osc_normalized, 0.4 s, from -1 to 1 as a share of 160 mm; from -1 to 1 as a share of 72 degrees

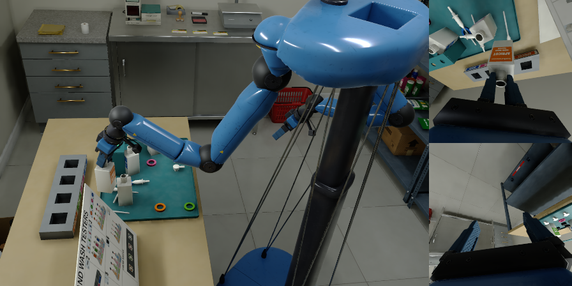R 210 -214 167, 52 0 -85, 0 100 0, 94. L 521 509 247, 38 10 -92, -27 96 0, 23. Base. Camera -441 1195 1160, 48 -66 -58, -78 -62 7

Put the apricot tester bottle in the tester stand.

[0.000, 0.000, 0.000, 0.000, 0.000, 0.000, -1.00, 0.000, 0.000, 0.000, 0.000, 0.000, 0.000, 0.98, -0.054, 0.187, -0.046]
